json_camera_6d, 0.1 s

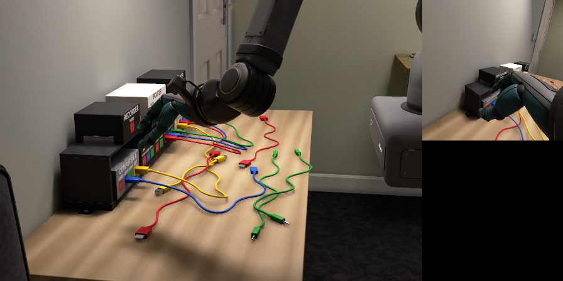R -111 -10 946, -72 65 25, -17 -51 84, 25, tips 13 12 105, 13 62 105, 5 37 62. Base. Camera 1165, -1 -96 -28
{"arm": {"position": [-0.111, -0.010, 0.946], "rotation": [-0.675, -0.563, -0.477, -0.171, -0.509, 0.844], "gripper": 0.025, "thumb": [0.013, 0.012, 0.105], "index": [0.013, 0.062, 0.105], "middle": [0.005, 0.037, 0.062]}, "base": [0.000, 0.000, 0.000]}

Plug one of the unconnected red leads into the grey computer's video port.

{"arm": {"position": [-0.108, -0.005, 0.949], "rotation": [-0.591, -0.510, -0.625, -0.330, -0.555, 0.764], "gripper": 0.023, "thumb": [0.013, 0.015, 0.104], "index": [0.013, 0.056, 0.104], "middle": [0.005, 0.037, 0.062]}, "base": [0.000, 0.000, 0.000]}
